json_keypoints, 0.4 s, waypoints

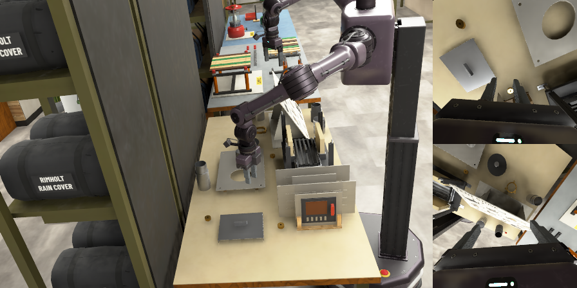R 491 -299 390, 0 0 -100, 74 -67 0, 110. L 449 389 149, 0 -1 -100, -28 -96 1, 36. Base. Camera 18 1668 1061, 35 -80 -48, -94 -33 -14
{"right": {"points": [490.9, -298.8, 510.2, 442.2, -255.6, 390.3, 539.1, -342.3, 390.2]}, "left": {"points": [449.2, 390.2, 269.4, 441.0, 362.7, 149.6, 456.4, 416.2, 149.2]}, "base": [0.0, 0.0, 0.000]}

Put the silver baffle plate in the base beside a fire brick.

{"right": {"points": [491.0, -298.6, 510.4, 442.4, -255.3, 390.4, 539.2, -342.0, 390.3]}, "left": {"points": [464.8, 513.0, 209.8, 469.0, 484.8, 89.9, 459.8, 539.7, 89.6]}}
